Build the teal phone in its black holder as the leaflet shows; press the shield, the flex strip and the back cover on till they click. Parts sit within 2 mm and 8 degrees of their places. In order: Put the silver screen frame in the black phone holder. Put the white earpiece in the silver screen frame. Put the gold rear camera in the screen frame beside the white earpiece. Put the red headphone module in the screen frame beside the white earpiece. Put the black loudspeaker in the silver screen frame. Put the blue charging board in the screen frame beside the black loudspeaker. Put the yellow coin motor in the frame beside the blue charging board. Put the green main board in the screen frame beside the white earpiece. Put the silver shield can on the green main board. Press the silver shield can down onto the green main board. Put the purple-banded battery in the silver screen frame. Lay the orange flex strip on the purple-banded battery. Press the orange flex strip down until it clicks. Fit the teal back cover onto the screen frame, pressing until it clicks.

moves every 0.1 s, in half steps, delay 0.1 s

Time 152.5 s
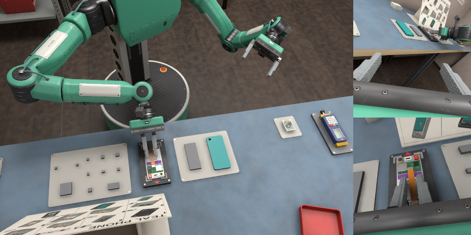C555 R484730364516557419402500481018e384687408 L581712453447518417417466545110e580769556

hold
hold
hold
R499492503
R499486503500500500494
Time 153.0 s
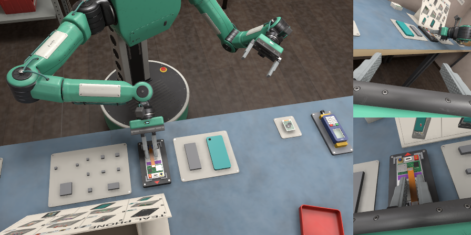C555 R484730363516557419402500481018e384687408 L581712453447518417417466545110e580769556

hold
R501494502500500500495
R501498502500500500496
R501498502498500501497
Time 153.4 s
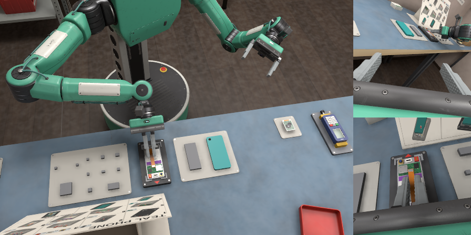C555 R484729363516557419402500481010e383686408 L581712453447518417417466545110e580769556

hold
hold
R499500503
R499504503
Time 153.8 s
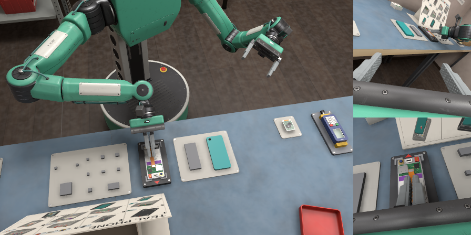C555 R484729363515556419402500481003e384686408 L581712453447518417417466545110e580769556

R499508503
R499510503e504496499
R499512503e506500498
R500516500e508504497
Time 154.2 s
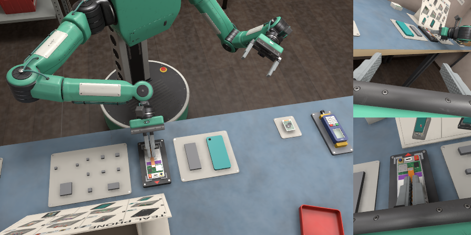C555 R484730364516556419402500481003e384686408 L581712453447518417417466545110e580769556

R499516498
hold
hold
hold
